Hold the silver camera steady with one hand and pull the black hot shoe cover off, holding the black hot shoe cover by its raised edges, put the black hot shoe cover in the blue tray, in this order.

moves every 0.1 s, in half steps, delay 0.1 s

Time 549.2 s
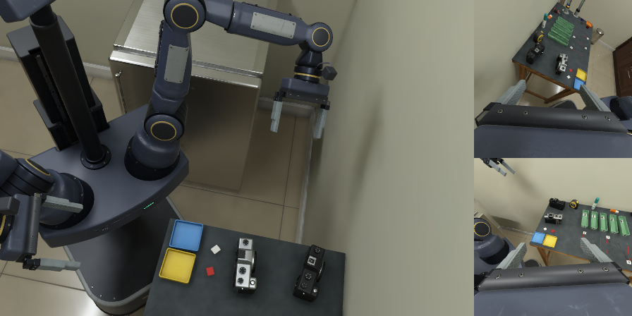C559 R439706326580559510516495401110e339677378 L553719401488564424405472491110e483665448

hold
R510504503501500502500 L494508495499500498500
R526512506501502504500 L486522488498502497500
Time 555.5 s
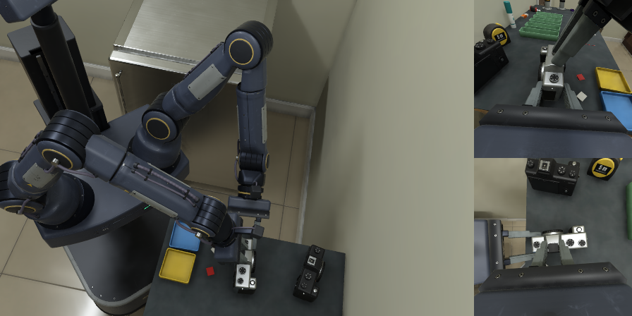C559 R525766340542591496492500400021e433677363 L526777349493550414400500508040e519679434

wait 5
R494498502
R490498502e497496510
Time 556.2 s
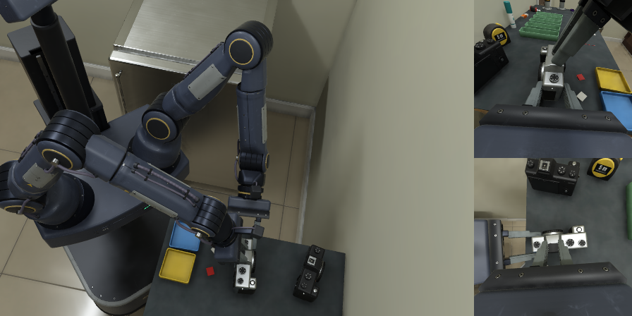C559 R525766340542591496492500400020e433677363 L526777349493550414400500508040e519679434

R482498503e495494513
R476498504e489492512
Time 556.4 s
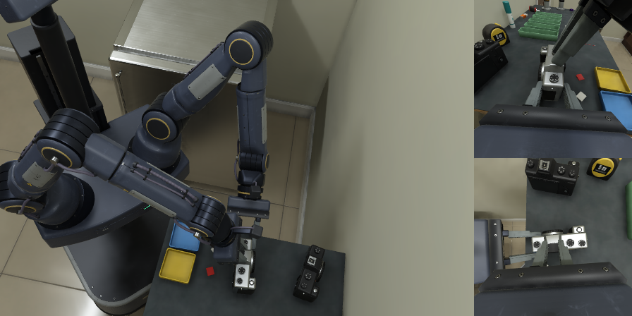C559 R524766340542591496491500400020e433677364 L526777349493550414400500509040e519679434

R469498505e485490506
R465498505e480488502
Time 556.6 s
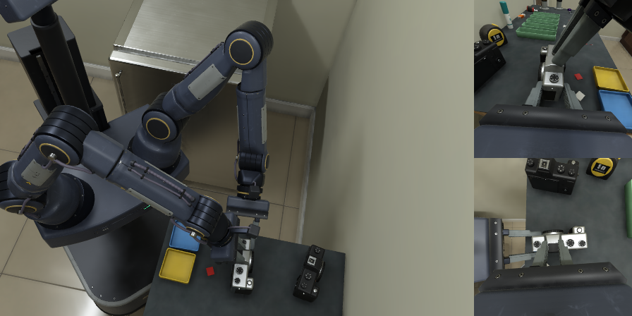C559 R523766340543590496491500400021e432676365 L525777349491550414401500510040e519679434

R462498505e478488500
R465496505e480488502
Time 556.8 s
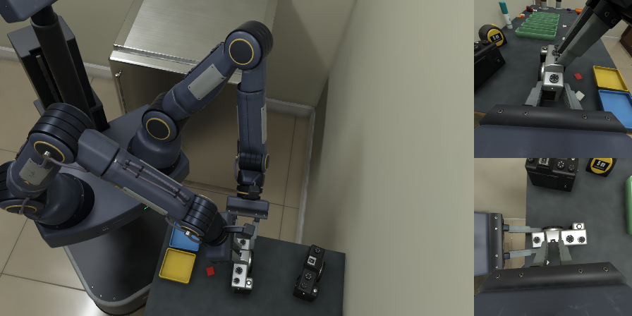C559 R521765340543590496491500400020e430675365 L525777349491550414401500511040e519679434

R477492502e483490500
R484492501e488494501
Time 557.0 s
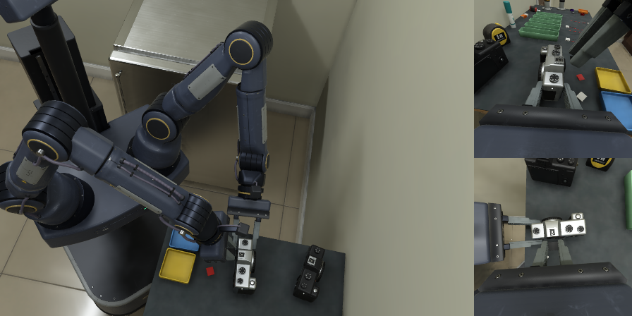C559 R517765341542591496492500400020e428673365 L526777349493550414400500508040e519679434

Re496496501
hold
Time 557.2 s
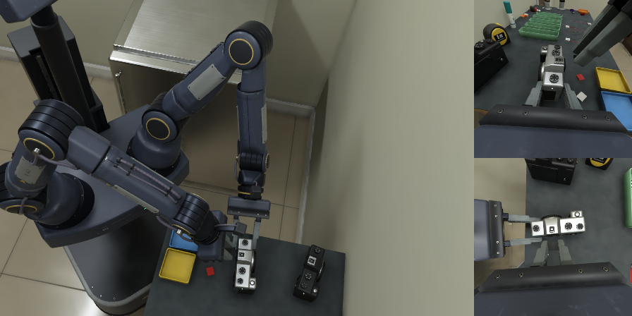C559 R516765341542591496492500400020e426672365 L526777349493550414400500508040e519679434

hold
hold
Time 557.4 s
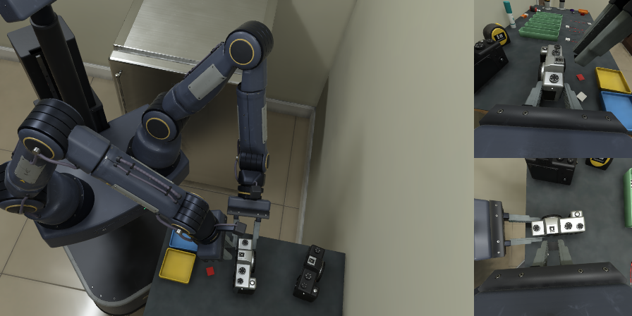C559 R515764341542591496492500400020e426672366 L526777349493550414400500508040e519679434

R486498508 L498498501502500499530
R473498517e482490520
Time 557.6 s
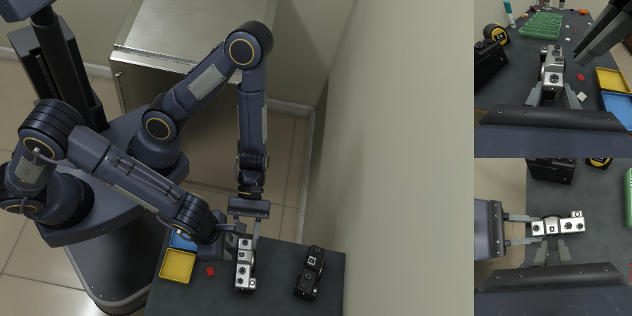C559 R515765341542591496492500400020e426672366 L526777349493550414400500508040e519679434

R451500532500502500500e468484535
R437506542500504500500e459480546 L497500502500500500500
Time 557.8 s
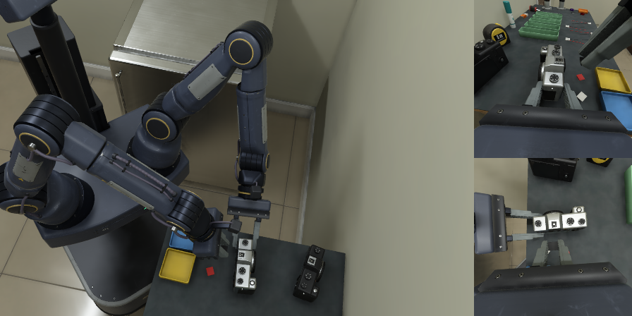C559 R512765343542591496492500400020e424671367 L526777349493550414400500508040e519678434

R424516548500506500500e454480549
R422526549e459484550 L497498502
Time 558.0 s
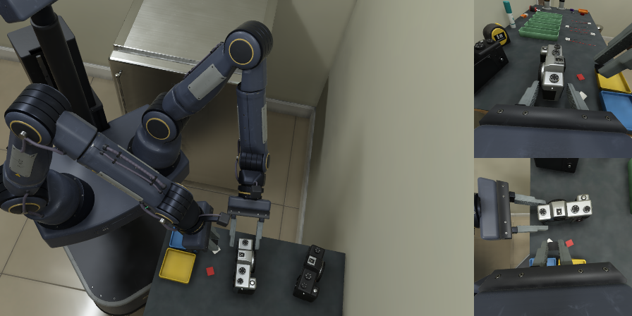C559 R505765348542591496490500401020e420669371 L526777349493550414400500508063e519679434

R430536544500504500500e470492538 L497494507
R440544537500504500500e483496529 L500488514
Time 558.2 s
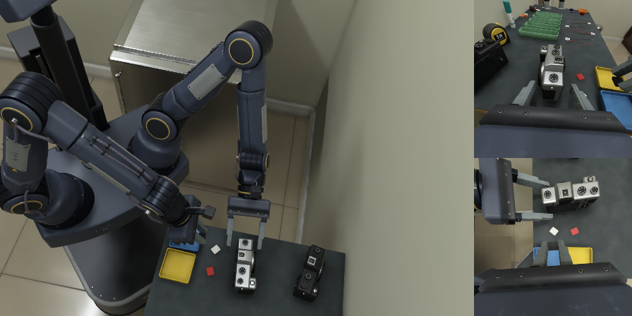C559 R497769353542591495488500401020e415667377 L526777349493550414400500508070e519679434

R455546527e499502520 L501480529
R471540518500502500500e511504509 L501472540
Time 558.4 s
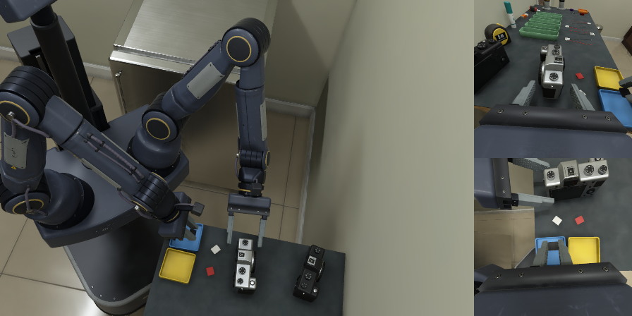C559 R492772355542591495487500401020e413667380 L526776350493550414400500508070e518678435

R482532510500502500500e514504500 L502460552
R491522504e513504494 L504450561
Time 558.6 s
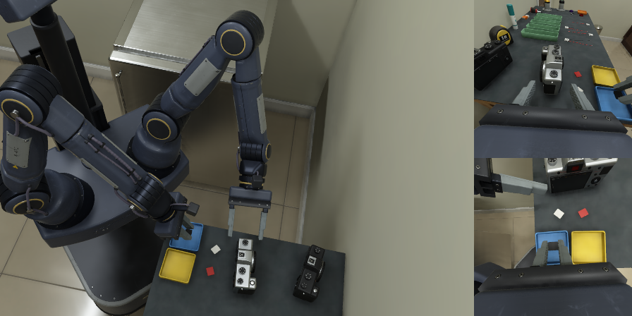C559 R489778358542591494486500401020e414667381 L527773356493550414400500508070e514675438

Re508502494 L503446564
L502448559
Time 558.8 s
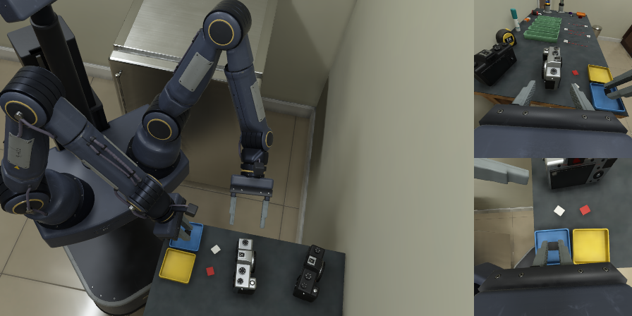C559 R489780358542591494486500401020e416668380 L527767362493550414400500508070e506672442

L501458543
L499472527
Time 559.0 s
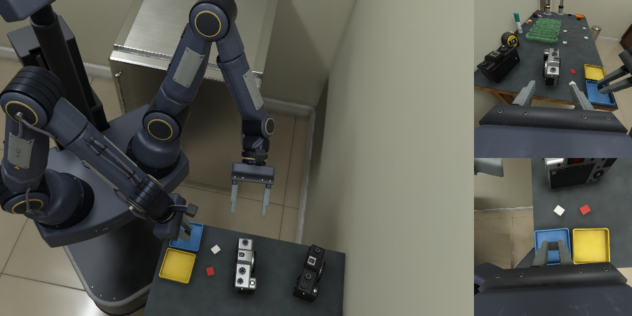C559 R489780358542591494486500401020e416668380 L528762368493550414400500508070e498669445

L498486511
L500494503
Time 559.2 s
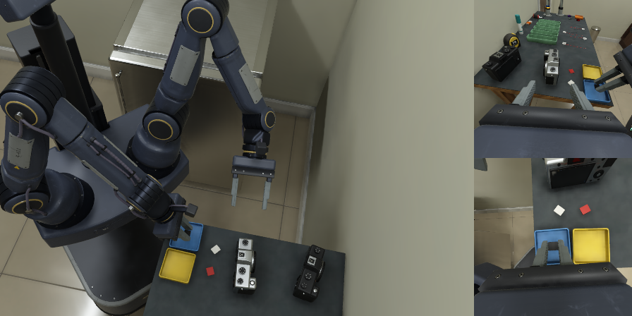C559 R489780358542591494486500401020e416668380 L528760370493550414400500508070e494667447

hold
hold
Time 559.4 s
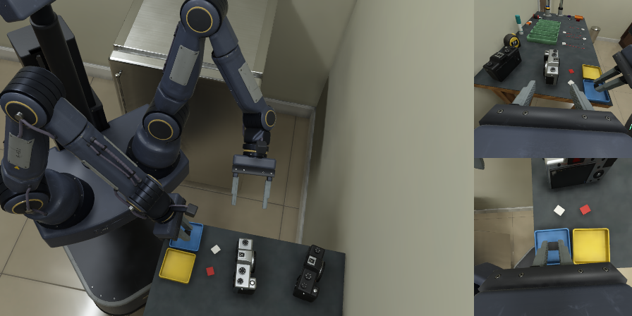C559 R489780358542591494486500401020e416668380 L528760370493550414400500508070e493667447

R497508500
R497516500
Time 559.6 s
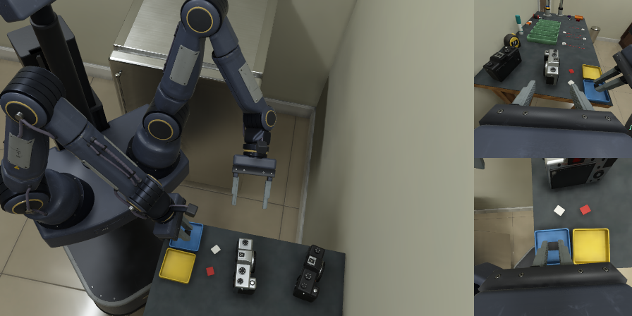C559 R489780358542591494486500401020e416668380 L528760370493550414400500508070e493667447

R497520500 L497498500
R498518501
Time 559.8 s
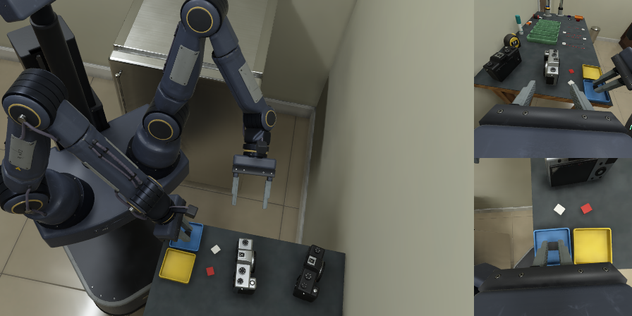C559 R489782358542591494486500401020e417668379 L528760370493550414400500508070e493667447

R498512501
R497506500
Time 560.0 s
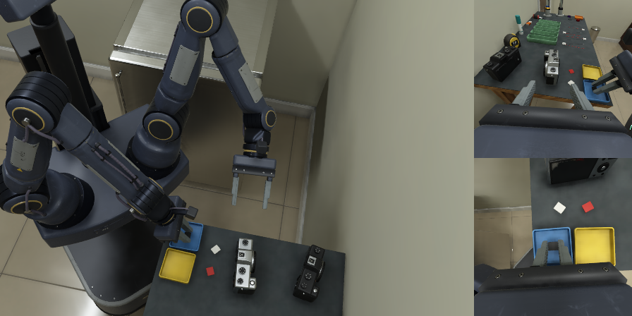C559 R489784358542591494486500401020e419669378 L528760370493550414400500508070e493667447

R497502500
hold
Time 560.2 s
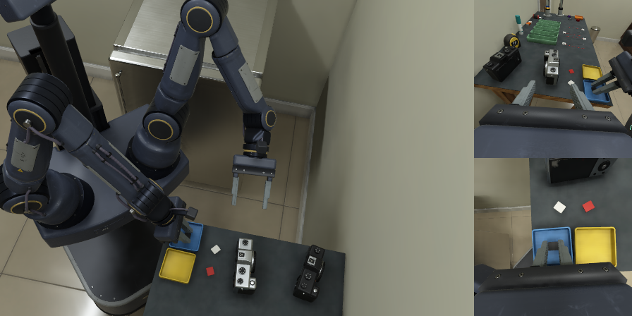C559 R489784358542591494486500401020e420669377 L528760370493550414400500508070e493667447

hold
R498500501500500500512
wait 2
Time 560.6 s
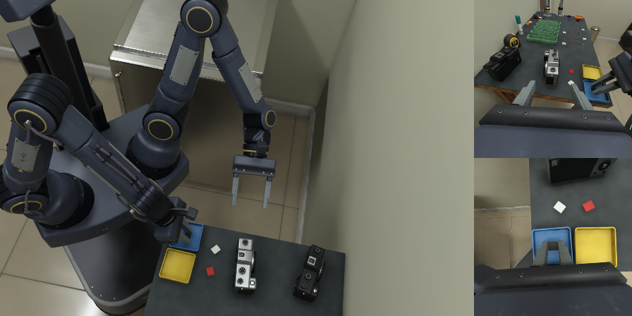C559 R489785358542591494486500401020e420669377 L528760370493550414400500508070e493667447

R497498500
hold
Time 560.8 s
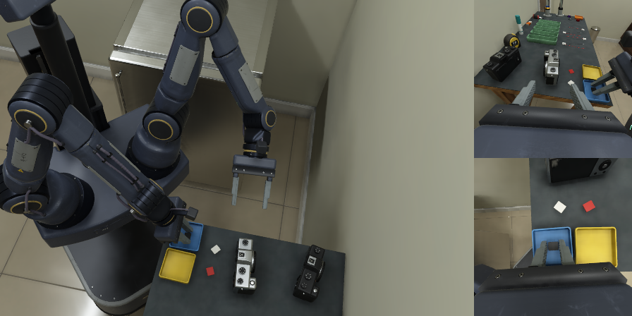C559 R489785358542591494486500401031e420669377 L528760370493550414400500508070e493667447

hold
hold
R497492500
